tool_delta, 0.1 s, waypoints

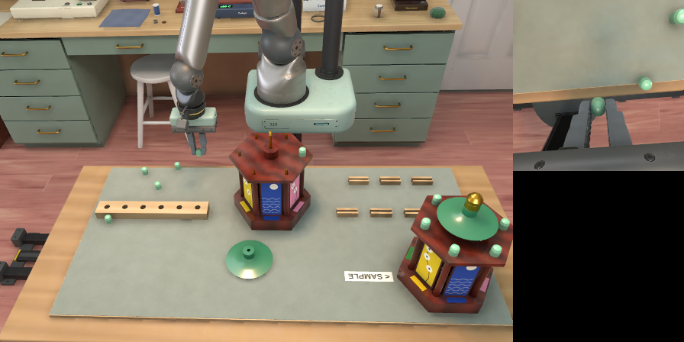R -186 753 915, 0 100 0, -100 0 5, 16. Camera 820, -3 67 74, 100 4 0

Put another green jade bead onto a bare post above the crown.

R543461424500500500484
